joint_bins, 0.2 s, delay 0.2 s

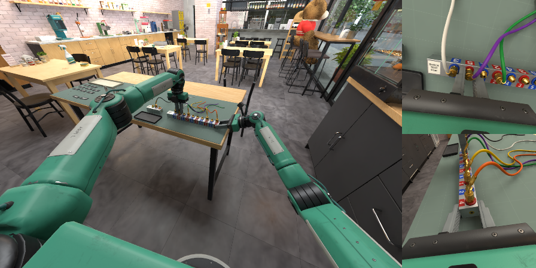R joints 57 4 -37 57 -91 65 -61, 767 90 20, 11 92 -38, 99 -12 0, 35. L joints 92 27 -88 41 -91 93 8, 803 339 50, 0 0 -100, -12 -99 0, 15. Torso joints 473. Camera 139 23 471, 74 20 -64, 26 -97 0

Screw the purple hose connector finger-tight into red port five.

128 128 128 128 128 128 128 57 128 128 128 128 128 128 61 69 128
